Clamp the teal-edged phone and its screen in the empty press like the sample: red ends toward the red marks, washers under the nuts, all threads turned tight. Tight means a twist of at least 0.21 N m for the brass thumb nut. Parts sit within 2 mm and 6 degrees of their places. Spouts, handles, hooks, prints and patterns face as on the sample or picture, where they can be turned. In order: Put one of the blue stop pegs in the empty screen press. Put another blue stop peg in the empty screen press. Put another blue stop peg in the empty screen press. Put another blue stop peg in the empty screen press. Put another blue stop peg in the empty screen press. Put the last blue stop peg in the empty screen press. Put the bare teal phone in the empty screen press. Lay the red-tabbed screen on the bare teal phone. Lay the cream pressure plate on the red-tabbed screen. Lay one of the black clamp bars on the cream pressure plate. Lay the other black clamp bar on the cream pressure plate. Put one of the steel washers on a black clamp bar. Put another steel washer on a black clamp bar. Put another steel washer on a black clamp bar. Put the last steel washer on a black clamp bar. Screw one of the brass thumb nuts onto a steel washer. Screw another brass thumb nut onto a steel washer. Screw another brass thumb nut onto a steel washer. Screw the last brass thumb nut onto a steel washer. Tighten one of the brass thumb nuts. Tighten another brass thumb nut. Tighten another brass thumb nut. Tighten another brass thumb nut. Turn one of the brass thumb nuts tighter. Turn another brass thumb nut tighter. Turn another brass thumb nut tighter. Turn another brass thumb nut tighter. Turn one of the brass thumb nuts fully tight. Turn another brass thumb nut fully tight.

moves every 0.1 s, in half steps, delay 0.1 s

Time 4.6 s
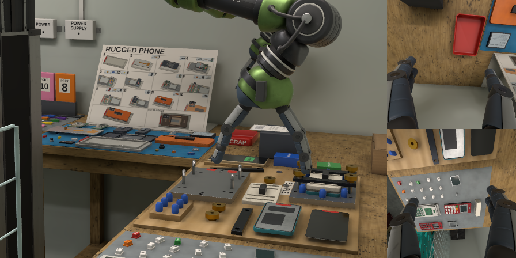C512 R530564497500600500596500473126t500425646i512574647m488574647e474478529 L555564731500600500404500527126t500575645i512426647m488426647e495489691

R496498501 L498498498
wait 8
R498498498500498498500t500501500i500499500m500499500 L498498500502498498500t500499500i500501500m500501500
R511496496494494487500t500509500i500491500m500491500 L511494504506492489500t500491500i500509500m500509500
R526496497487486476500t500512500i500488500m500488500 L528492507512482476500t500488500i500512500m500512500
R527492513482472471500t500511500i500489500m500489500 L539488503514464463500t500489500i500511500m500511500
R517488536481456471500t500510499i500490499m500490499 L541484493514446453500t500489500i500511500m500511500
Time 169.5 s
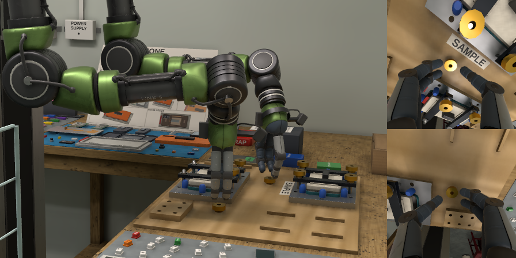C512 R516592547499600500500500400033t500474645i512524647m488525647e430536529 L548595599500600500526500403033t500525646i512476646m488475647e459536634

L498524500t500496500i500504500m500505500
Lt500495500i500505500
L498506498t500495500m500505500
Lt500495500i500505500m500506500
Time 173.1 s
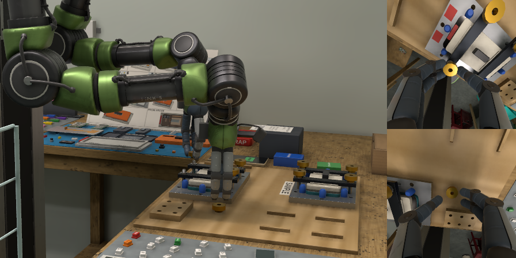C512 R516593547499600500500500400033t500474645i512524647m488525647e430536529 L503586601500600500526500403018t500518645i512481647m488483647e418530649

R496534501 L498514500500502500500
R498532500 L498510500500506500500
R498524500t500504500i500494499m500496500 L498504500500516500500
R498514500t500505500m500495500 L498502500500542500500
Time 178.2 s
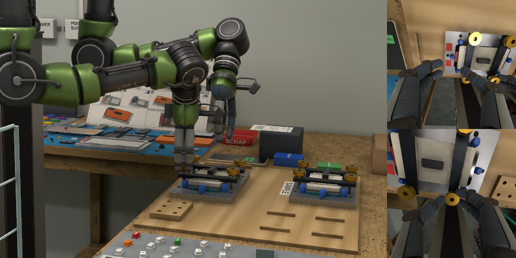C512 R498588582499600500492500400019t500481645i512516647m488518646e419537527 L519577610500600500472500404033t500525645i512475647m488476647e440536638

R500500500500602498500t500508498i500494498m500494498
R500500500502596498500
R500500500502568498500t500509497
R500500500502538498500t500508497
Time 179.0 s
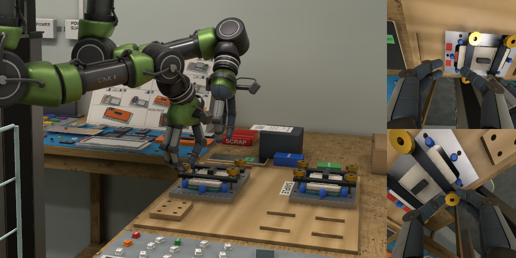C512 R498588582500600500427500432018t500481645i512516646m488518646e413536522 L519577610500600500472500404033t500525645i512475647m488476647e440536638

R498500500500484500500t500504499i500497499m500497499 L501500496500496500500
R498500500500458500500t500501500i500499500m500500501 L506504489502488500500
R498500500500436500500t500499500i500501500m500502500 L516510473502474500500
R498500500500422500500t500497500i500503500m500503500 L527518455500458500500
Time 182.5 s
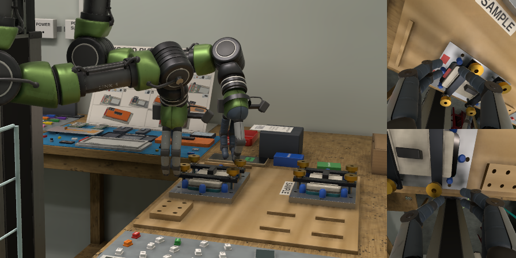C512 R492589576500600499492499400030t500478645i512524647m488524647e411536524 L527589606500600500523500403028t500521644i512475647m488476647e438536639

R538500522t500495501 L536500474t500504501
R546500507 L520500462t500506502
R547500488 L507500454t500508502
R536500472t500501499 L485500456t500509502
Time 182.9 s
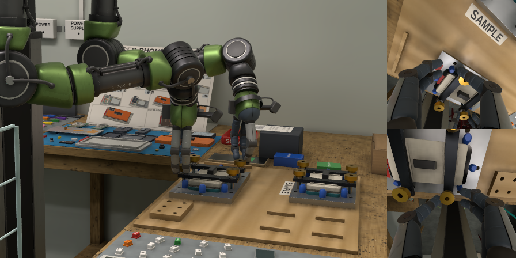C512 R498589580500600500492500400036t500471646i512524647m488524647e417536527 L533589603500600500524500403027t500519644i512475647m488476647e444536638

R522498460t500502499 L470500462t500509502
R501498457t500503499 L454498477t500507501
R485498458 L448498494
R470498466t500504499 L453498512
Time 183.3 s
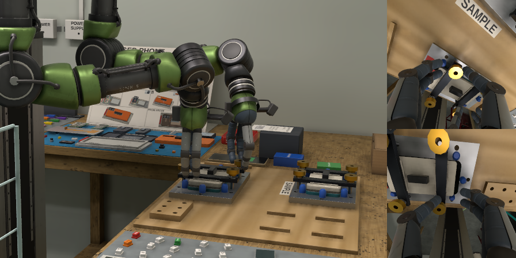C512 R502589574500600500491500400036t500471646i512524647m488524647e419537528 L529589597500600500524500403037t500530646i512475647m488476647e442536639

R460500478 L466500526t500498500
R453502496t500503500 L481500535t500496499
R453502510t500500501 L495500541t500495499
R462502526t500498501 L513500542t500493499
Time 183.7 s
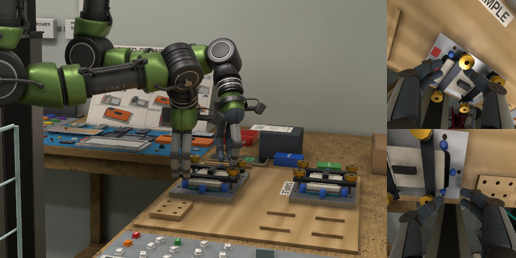C512 R496589570500600500491500400029t500478644i512524647m488524647e413536526 L523589601500600500523500403039t500532647i512475647m488476647e436535640

R476500536 L528498536t500493499
R495500543t500498501 L544498523t500494499
R513500542t500496501 L552500506t500498499
R528502534 L547502488
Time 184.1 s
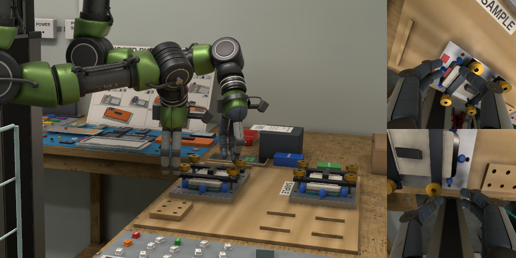C512 R492589576500600500491500400031t500476645i512524647m488524647e411536524 L527589606500600500523500403029t500522645i512475647m488476647e437536639

R538500522t500496500 L536500472t500503501
R545498505 L520500460t500505501
R545498489 L505500455t500506502
R534500472t500502500 L485500456t500507502
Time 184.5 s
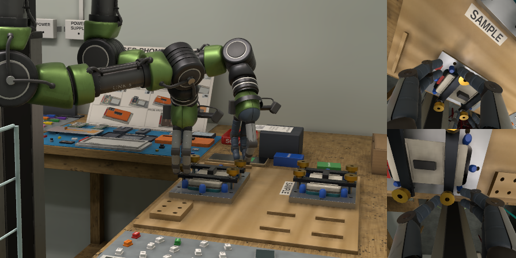C512 R497589580500600500492500400036t500471646i512524647m488524647e417536527 L533589603500600500524500403027t500520644i512475647m488476647e444536638

R520500462t500503500 L470500462t500508502
R501498457t500503500 L454500477
R485498458t500504499 L448500494t500503500
R470498466 L453498512
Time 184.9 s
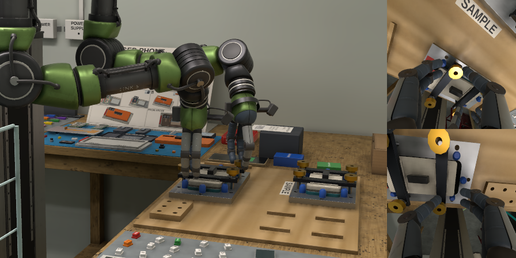C512 R502589574500600500491500400036t500472646i512524647m488524647e419537528 L529589597500600500524500403037t500530646i512475647m488476647e442536639

R460500476t500504499 L464500526t500498500
R452502494t500502500 L479498536t500496500
R453502510 L495500541t500494499
R464502526t500498501 L513500540t500492499
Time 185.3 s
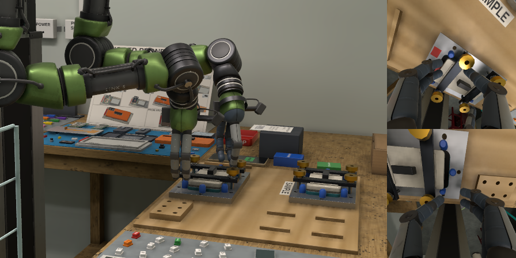C512 R496589570500600500491500400029t500478645i512524647m488524647e413536526 L523589601500600500523500403039t500532647i512475647m488476647e436535640

R476500538t500497501 L528500536t500492499
R495500543 L544500523t500494499
R511500545t500496501 L550500508
R528500534t500496501 L547500488
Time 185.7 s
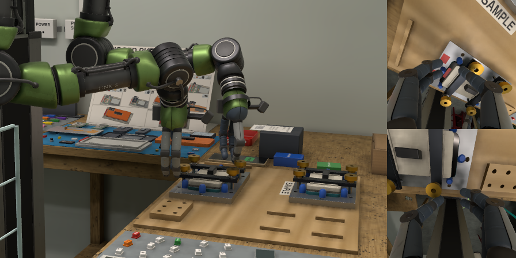C512 R492589576500600500491500400031t500477645i512524647m488524647e411536524 L527589606500600500523500403029t500521645i512475647m488476647e437536639

R538500522 L536500472t500503500
R545500505t500497500 L520500460t500504501
R545500489 L505500455t500505501
R534498472t500502499 L485500456t500507502
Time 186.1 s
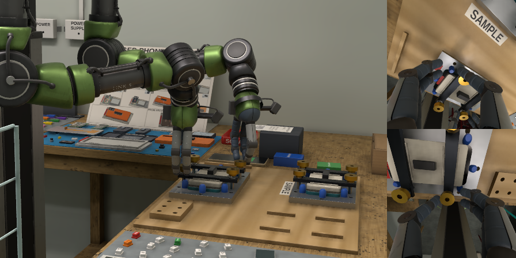C512 R498589580500600500492500400037t500471646i512524647m488524647e417536527 L533589602500600500524500403027t500520644i512475647m488476647e444536638

R520498462t500503499 L470500462t500508502
R501498457t500503499 L454500477t500507501
R485498458t500504499 L448500494
R470500466 L453500512
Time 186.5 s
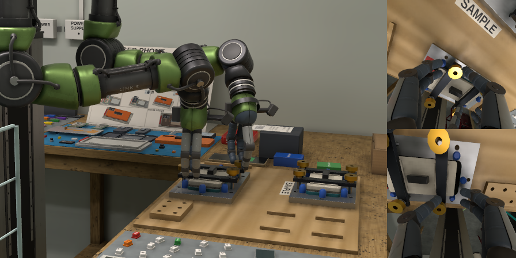C512 R502589574500600500491500400036t500472646i512524647m488524647e419537528 L529589597500600500524500403037t500530646i512475647m488476647e443536639

R460500478 L464498526t500498500
R452502494t500502500 L480498538t500496500
R453502510 L495498543
R462502526t500498501 L513500542t500494499
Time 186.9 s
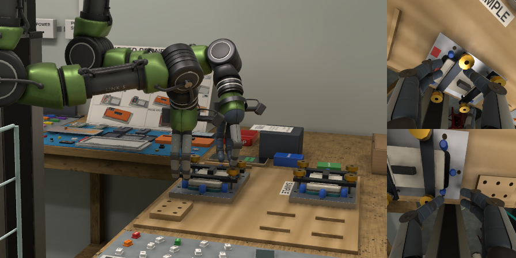C512 R496589570500600500491500400030t500478644i512524647m488524647e413536526 L523589601500600500523500403039t500532646i512475647m488476647e436535640

R476502538 L528500536t500493499
R495500543t500497501 L544500523t500493499
R513500542 L552500508t500497499
R528500534 L547502488
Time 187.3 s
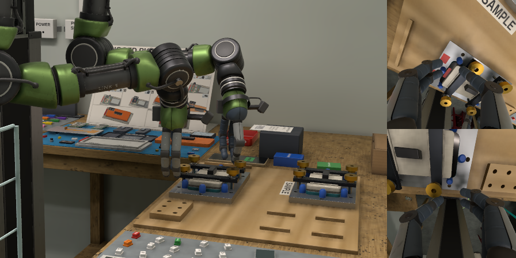C512 R492589576500600500491500400031t500476645i512524647m488524647e411536524 L527589606500600500523500403029t500522645i512475647m488476647e437536639

R536498524t500497501 L536500472t500502500
R532496521t500498500 L518500461t500504501
R519496519 L505500455
Rt500501499 L485500458t500507502
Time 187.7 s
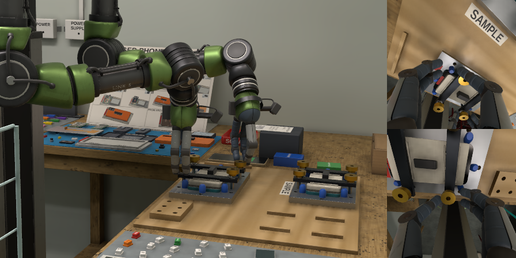C512 R497589580500600500492500400035t500472646i512524647m488524647e417536526 L533589603500600500524500403027t500520644i512475647m488476647e444536638

R499498506t500501500 L472500462t500507502
Rt500501500 L471498468t500507502
L479496473
L493496483t500501500
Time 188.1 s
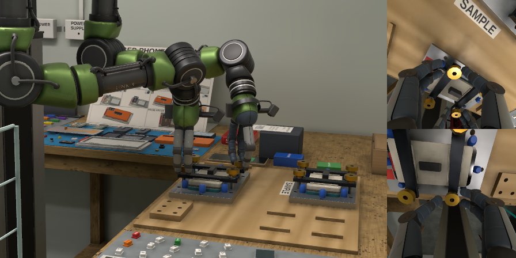C512 R498589582500600500491500400034t500474646i512524647m488524647e418537527 L530589596500600500524500403035t500528646i512475647m488476647e443536639

Lt500498499
hold
hold
L498498498t500498500
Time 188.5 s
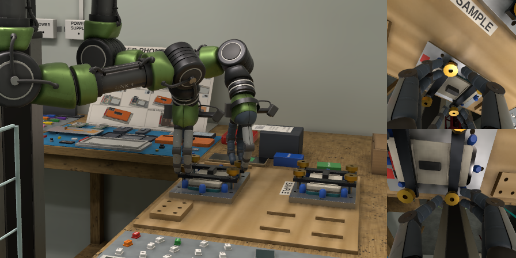C512 R498589582500600500491500400033t500474646i512524647m488524647e418537527 L530589595500600500524500403034t500527646i512475647m488476647e444536639

Lt500499500
hold
hold
hold
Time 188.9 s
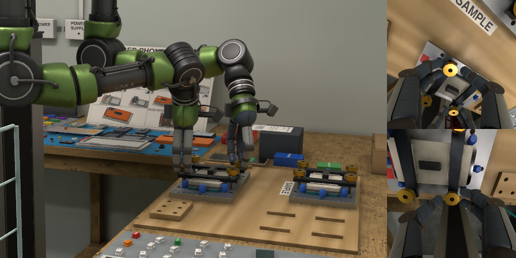C512 R497589582500600500491500400033t500474646i512524647m488524647e418537527 L530589594500600500524500403033t500526646i512475647m488476647e444536639

R497500492 L495500507
R497500484 L490502514
R509500478 L476502516
R522498476 L466500514
R526498472500498498500 L462498518
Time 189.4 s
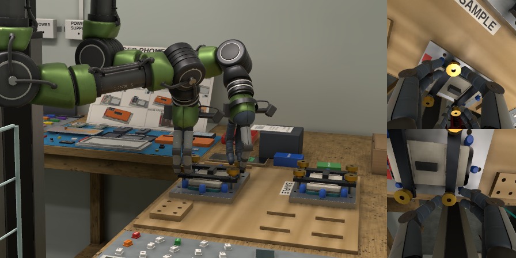C512 R498589580500600500491500400034t500473646i512524647m488524647e418537527 L528589596500600500524500403033t500526646i512475647m488476647e442536639

R520500462t500503499 L466500528
R505500457t500505499 L480500538t500496500
R489500457500500500500t500506499 L493500544t500495499
R470500464t500507499 L511498541
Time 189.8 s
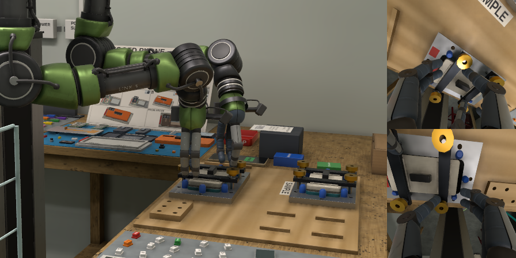C512 R502589575501600500492500400037t500470646i512524647m488524647e419537528 L523589600500600500523500403036t500529646i512475647m488476647e436535640

R458502476t500507499 L526498536t500494499
R450502494 L540498522
R455502509 L546500507
R466500526t500498500 L544500487t500502500
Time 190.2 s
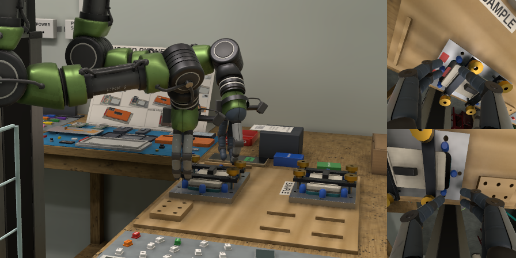C512 R496589570500600500492500400029t500479645i512524647m488524647e413536526 L526589606500600500523500403029t500521645i512475647m488476647e437536639

R477500534t500496501 L536500474t500504501
R493500542t500495501 L520500462t500506501
R509500541t500494501 L505500455t500509502
R526500534t500493501 L486500450t500511502
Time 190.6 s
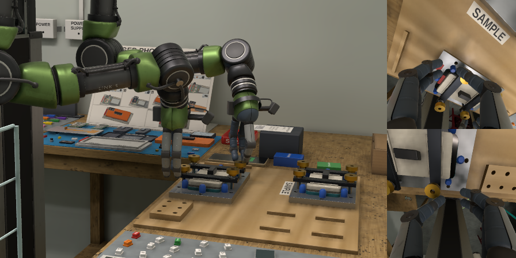C512 R492589575500600500492500400028t500479645i512524647m488524647e411536524 L532589603500600500524500403025t500518644i512475647m488476647e444536638

R538498522t500493501 L472500452t500512502
R543498505t500495501 L470500462t500509502
R541498489 L482496477t500504501
R532500474t500501500 Lt500498500
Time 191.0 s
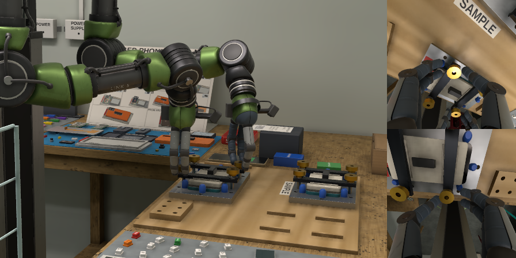C512 R497589580500600500492500400037t500470646i512524647m488524647e417536526 L530589596500600500524500403037t500529646i512475647m488476647e443536639

R523500464t500503500 Lt500495499
R505500459t500505499
R489500457t500507499
R472500464t500508499 L498498498
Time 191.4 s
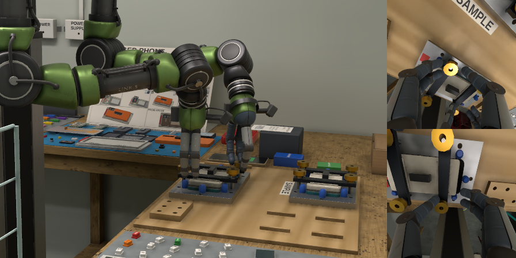C512 R502589575500600500492500400039t500468646i512524647m488524647e419537528 L529589594500600500524500403034t500527646i512475647m488476647e443536639

R457500475t500508499
R448502490t500506499
R449502508
R460500527
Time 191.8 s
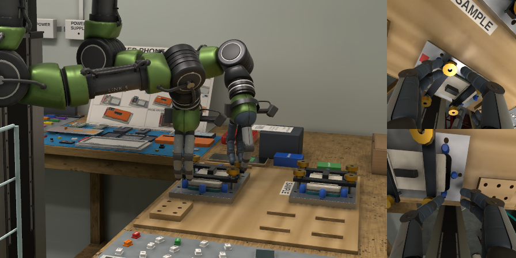C512 R497589570501600500491500400029t500478645i512524647m488524647e413536526 L530589594500600500524500403033t500526645i512475647m488476647e443536639

R476500536t500498500
R493500542t500496501
R509500543t500494501
R524498535t500494501
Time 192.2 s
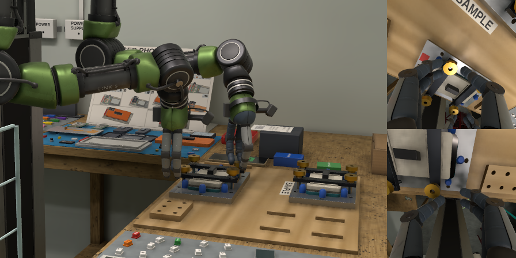C512 R492589575500600500492500400029t500479645i512524647m488524647e411536524 L529589594500600500524500403033t500526645i512475647m488476647e443536639

R538498524t500494501
R546498507t500495501
R547500490
R536500474t500501500
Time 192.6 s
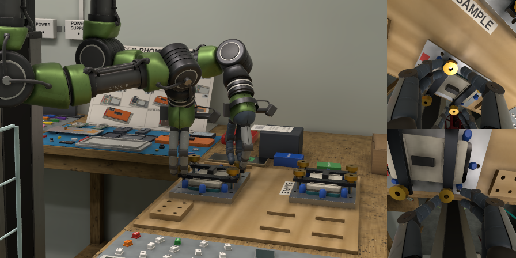C512 R497589580500600500492500400036t500471646i512524647m488524647e417536526 L529589594500600500524500403033t500526645i512475647m488476647e443536639

R522500462
R503498457t500503500
R487498458t500505499
R470498466t500506499
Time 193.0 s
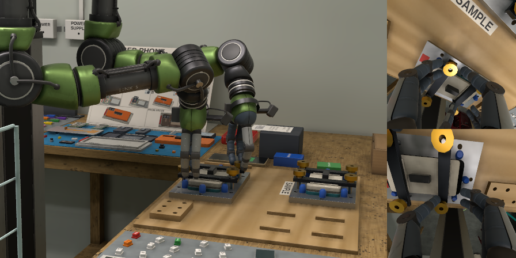C512 R502589575500600500492500400038t500470646i512524647m488524647e419537528 L530589594500600500524500403033t500526645i512475647m488476647e443536639

R458500476t500507499
R448502492t500505499
R449502508
R459500525
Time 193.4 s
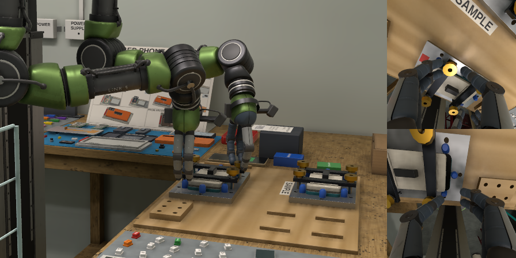C512 R498589570501600500491500400030t500477645i512524647m488524647e413536526 L530589594500600500524500403033t500526645i512475647m488476647e443536639

R474500537t500497501
R493500542t500497501
R509500543t500495501
R527500540t500494501
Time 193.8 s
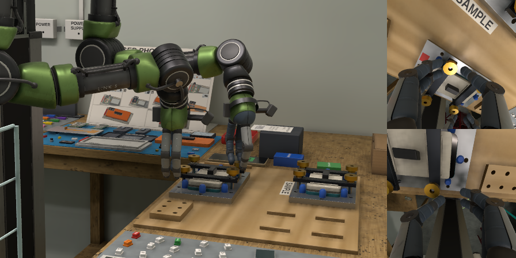C512 R492589575500600500492500400028t500479645i512524647m488524647e411536524 L529589594500600500524500403033t500526645i512475647m488476647e443536639

R536498537t500494501
R533496527t500495501
R521496517
Rt500501500
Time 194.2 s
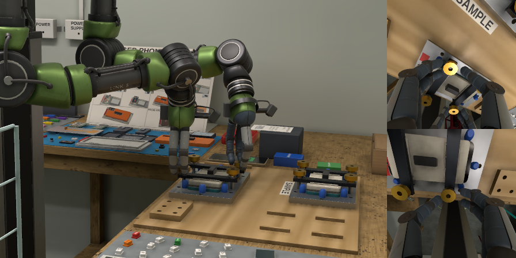C512 R496589581500600500492500400034t500473646i512524647m488524647e417536526 L529589594500600500524500403033t500526645i512475647m488476647e443536639

hold
hold
R496500501
Rt500501500
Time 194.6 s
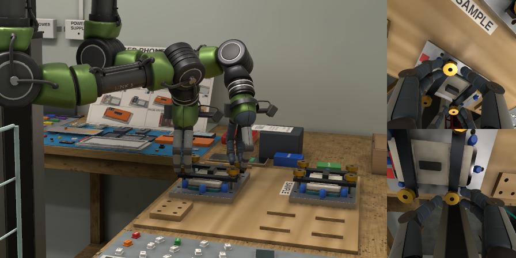C512 R498589582500600500492500400034t500473646i512524647m488524647e418537527 L529589594500600500524500403033t500526645i512475647m488476647e443536639

hold
hold
hold
R498500500 L500502500
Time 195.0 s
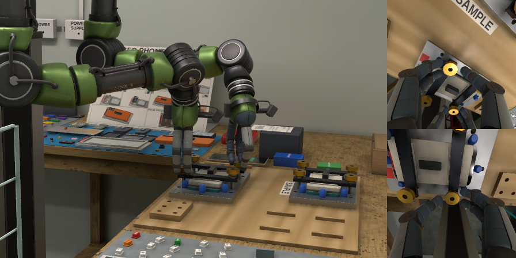C512 R497589582500600500492500400033t500474646i512524647m488524647e418537527 L529589594500600500524500403033t500526645i512475647m488476647e443536639

R500502500t500505500i500496500m500496500 L500504502t500496500i500505500m500505500
R500504500t500506500i500495500m500495500 Lt500489500i500506500m500506500
Ri500495500m500495500 Lt500490500m500506500
Rt500506500i500495500m500495500 Lt500495500i500506500m500506500
